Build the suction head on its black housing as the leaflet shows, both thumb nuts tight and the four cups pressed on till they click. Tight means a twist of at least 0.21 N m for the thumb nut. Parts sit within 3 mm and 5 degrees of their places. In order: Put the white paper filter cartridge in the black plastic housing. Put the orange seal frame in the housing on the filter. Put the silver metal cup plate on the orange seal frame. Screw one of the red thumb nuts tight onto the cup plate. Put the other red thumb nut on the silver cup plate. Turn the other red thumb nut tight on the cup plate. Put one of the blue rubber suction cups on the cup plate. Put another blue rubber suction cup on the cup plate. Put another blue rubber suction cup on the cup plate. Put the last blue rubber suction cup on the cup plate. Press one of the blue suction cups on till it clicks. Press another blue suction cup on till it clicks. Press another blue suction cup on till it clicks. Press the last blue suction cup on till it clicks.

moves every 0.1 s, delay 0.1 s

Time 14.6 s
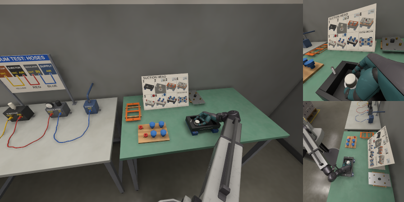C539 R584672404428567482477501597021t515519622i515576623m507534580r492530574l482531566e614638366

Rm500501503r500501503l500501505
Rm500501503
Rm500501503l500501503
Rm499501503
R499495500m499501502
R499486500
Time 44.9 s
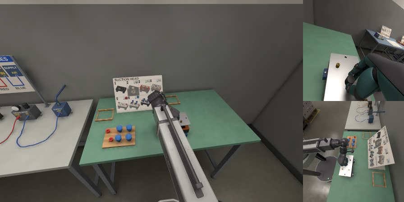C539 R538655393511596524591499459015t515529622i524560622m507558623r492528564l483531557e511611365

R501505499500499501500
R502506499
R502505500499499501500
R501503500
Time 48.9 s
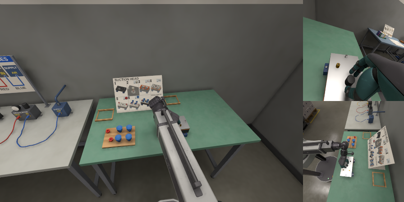C539 R538665393510597524592500461033t515522622i524570623m506570623r492529571l483531563e512619364

R500500501l500501506
R501497500r500501502l500501502
R501492500l500501502
R501486501r500500501l500501502
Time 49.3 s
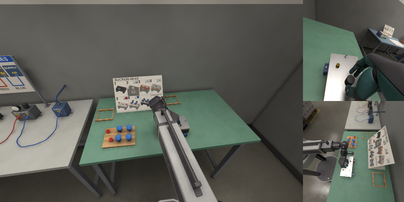C539 R538664393510597524592500461030t515525622i524570623m506571623r491531577l482532569e512619364

R501483501
R501484501
R501488501
R500494501
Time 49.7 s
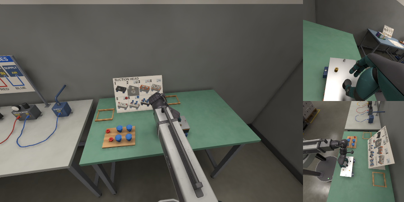C539 R538658393509597524592501461030t515525622i524570623m506571623r491531579l482532570e512614364

hold
R501500501
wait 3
Rt500498501i499504501m500498499
Rt500489502i498514500m499490496
Rt500477502i497524498m499479484
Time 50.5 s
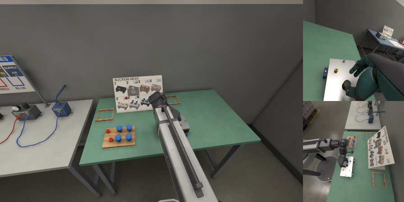C539 R538657393510597524592500461031t515524622i524571623m506570622r491531579l482532570e512612364

Rt500472500i495527496m500474474
Rt500476498i494519496m501479475
Ri495510497m501490483
Rm501494489
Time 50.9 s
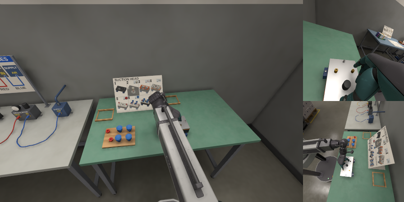C539 R538657393510597524592500461057t515499624i520598621m505545602r491531579l482532570e512612364

hold
R500500501t500501500i499499500
R493501500500498500500t500505500i499496501
R484501499499496500500t500508500i499493502
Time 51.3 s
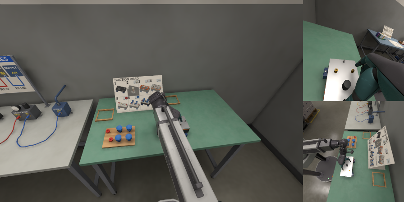C539 R538657393510597524592500461065t515490622i516603619m506536587r491531579l482532570e512612364

R472502498498494500500t500510500i500491503
R462504498497491500500t500510500
R454505498497489500500t500511500i500493502
R450505497496489500500t500511500i500492502
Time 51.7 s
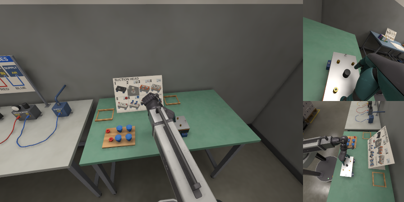C539 R529657392508597523595499468051t515499622i515595621m506536587r491531579l482532570e503613362

R449504497496488501500t500509500i500490501
R449504497496488501500t500507500i500490501
R449505497496488501500t500505500i500493500
R448505497496488501500t500504500i500494500
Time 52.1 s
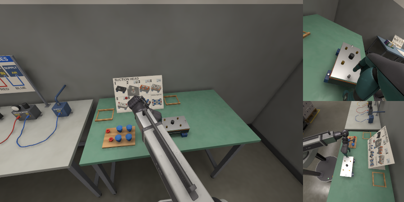C539 R505660390505598518599497487032t515513622i515583623m506536587r491531579l482532570e486615359

R448505497496488501500t500504500i500496500
R448505497496488500500t500500499i500497500
R449505497496488500500t501510497i501483498m500499498r500499497l501500499
R449505497497488501500t500498500i500498500m499500500r500500499l500500501
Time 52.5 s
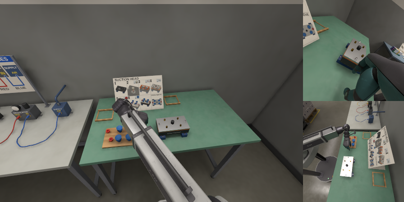C539 R482662389503599513600496504024t515517622i515577623m506536587r491531579l482532570e467616357

R449505497497488501500t500500501
R449504497496488501500t500498501i500504501m500501501
R451505498496489501500t501515497i501485498m501499497r500499497l501500498
R453505498497489501500t500502500i499501500m501500500r500500499l501500500
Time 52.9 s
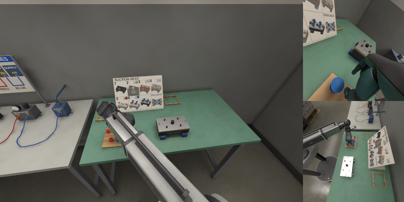C539 R459664387501600508597497522021t515519622i516573623m506536587r491531578l482532570e450617354

R455506498497489501500i499506500m500500501r500500501
R458507497497490501500r500500501
R461508498497491501500
R464509498497492501500
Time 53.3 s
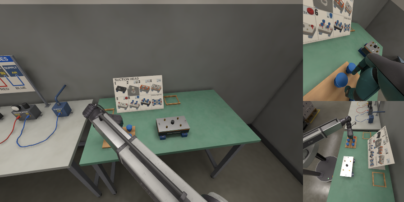C539 R439667385500600504593498537018t515522622i515573623m506536587r491531578l482532570e434619353

R471513499498493500500
R479518499499495500500
R489519500499497501500
R497518501
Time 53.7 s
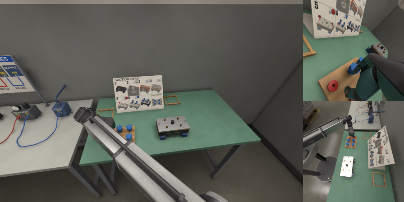C539 R426672384501600501589499546019t515521622i515574623m506536587r491531578l482532570e423623352

R501511501
R501504501
hold
hold
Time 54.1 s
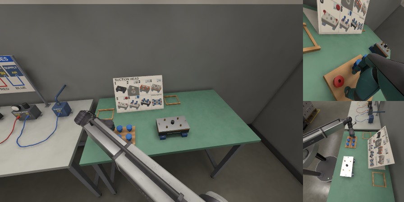C539 R425677384500600500588500547019t515521622i515574623m506536587r491531578l482532570e422627352

R496501504
R491504508
R488508510
R490511509
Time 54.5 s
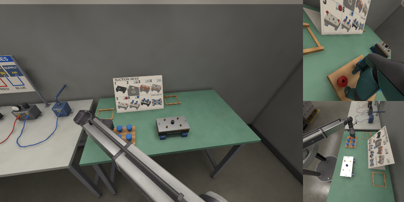C539 R423679386500600500588500547019t515521622i515574623m506536587r491531578l482532570e420628353

R495511506
R499510502
hold
hold
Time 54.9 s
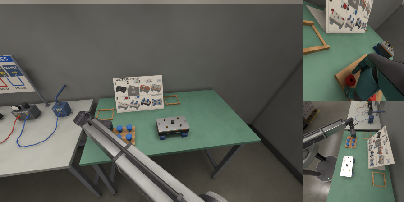C539 R420683388500600500588500547019t515521622i515574623m506536587r491531578l482532570e418632356

R501500501
Rt500504500i500497500
Rt500506500i500495500
Ri500495500
Rt499500500i500494500
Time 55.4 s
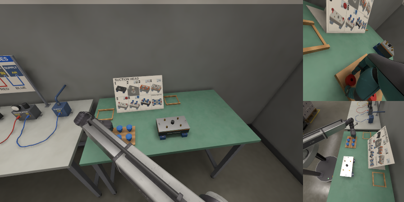C539 R420683388500600500588500547015t515524622i515572623m506536587r491531578l482532570e418633356

Rt500501500i500498500
Rt500506498i500495499m500500498r500500498
Rt501511497i501491498m500498496r500499496l501499497
Rt501507498i501495499m500498496l502499496
